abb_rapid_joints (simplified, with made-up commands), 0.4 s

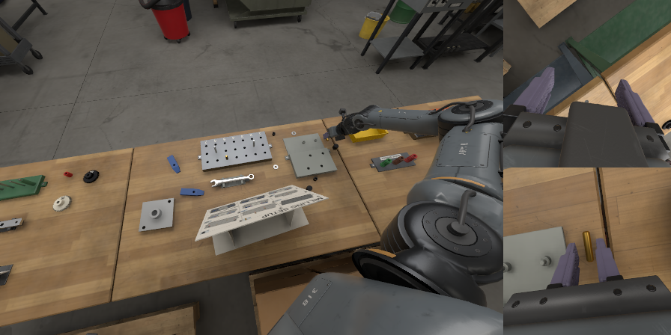R joints 69 88 -114 75 -23 0 -67, 361 -743 30, 35 -22 -91, -50 -86 1, 28. L joints -14 -3 33 132 15 -99 62, 314 474 120, 27 22 -94, 91 28 32, 94. Torso joints 465. Base. Head -41 63. Camera 207 -42 778, 34 -30 -89, -66 -75 0
T_ROB_R: MoveAbsJ [68.8,88.3,-114.3,74.8,-22.7,0.4,-66.9], v10, fine, tool0;
T_ROB_R: g_MoveTo 27.7;
T_ROB_L: MoveAbsJ [-13.9,-3.0,32.5,131.7,15.3,-98.7,62.1], v10, fine, tool0;
T_ROB_L: g_MoveTo 94.0;
Set_torso [464.8];
Set_base [0.0,0.0,0.0];
Set_head [-41.4,63.0];

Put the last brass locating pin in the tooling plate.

T_ROB_R: MoveAbsJ [63.9,92.3,-118.0,82.6,-2.9,-8.3,-66.4], v80, fine, tool0;
T_ROB_L: MoveAbsJ [-13.9,-2.9,32.5,131.7,15.3,-98.7,62.2], v10, fine, tool0;
Set_head [-41.2,63.0];
